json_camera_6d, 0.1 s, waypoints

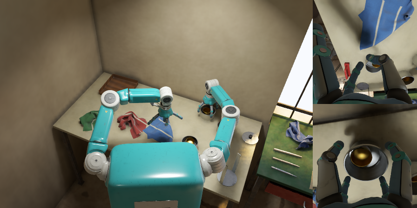R 342 35 1944, 0 71 71, 21 69 -69, 114, tips 0 -65 124, 63 0 125, 0 63 125, -63 0 125. L 51 104 1677, 0 70 71, -22 -69 69, 13, tips 0 13 123, 96 0 109, 0 -13 123, -96 0 109. Base. Camera 1460, 0 -71 -71
{"right": {"position": [0.342, 0.035, 1.944], "rotation": [0.977, -0.153, 0.147, 0.212, 0.692, -0.690], "gripper": 0.114, "thumb": [0.000, -0.065, 0.124], "index": [0.063, 0.000, 0.125], "middle": [0.000, 0.063, 0.125], "ring": [-0.063, 0.000, 0.125]}, "left": {"position": [0.051, 0.104, 1.677], "rotation": [-0.977, 0.155, -0.149, -0.215, -0.694, 0.687], "gripper": 0.013, "thumb": [0.000, 0.013, 0.123], "index": [0.096, 0.000, 0.109], "middle": [0.000, -0.013, 0.123], "ring": [-0.096, 0.000, 0.109]}, "base": [0.000, 0.000, 0.000]}

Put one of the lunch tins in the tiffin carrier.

{"right": {"position": [0.342, 0.043, 1.952], "rotation": [0.977, -0.156, 0.144, 0.212, 0.693, -0.689], "gripper": 0.120, "thumb": [0.000, -0.067, 0.124], "index": [0.067, 0.000, 0.123], "middle": [0.000, 0.067, 0.123], "ring": [-0.067, 0.000, 0.123]}, "left": {"position": [0.050, 0.104, 1.677], "rotation": [-0.977, 0.155, -0.149, -0.215, -0.694, 0.687], "gripper": 0.012, "thumb": [0.000, 0.012, 0.123], "index": [0.096, 0.000, 0.109], "middle": [0.000, -0.013, 0.123], "ring": [-0.096, 0.000, 0.108]}, "base": [0.000, 0.000, 0.001]}
